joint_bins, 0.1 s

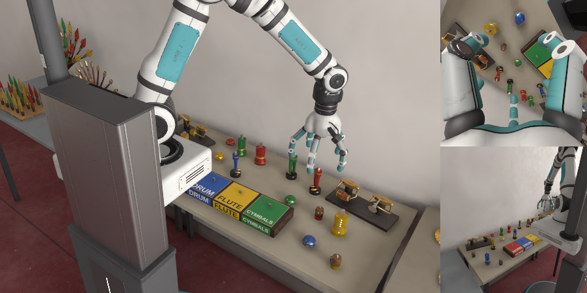R joints 42 18 116 0 46 -123, 406 -312 269, -1 0 -100, 16 99 0, 132, tips 0 -74 147, 70 -23 147, 43 60 147, -43 60 147, -70 -23 147. Torso joints 743. Base. Camera -527 -656 905, 68 51 -53, 60 -80 0

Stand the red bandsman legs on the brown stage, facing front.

123 133 123 128 128 153 187 128 130 128 125 129 128 127 126 128 129 126 128 130 129 128 128 128 128 128
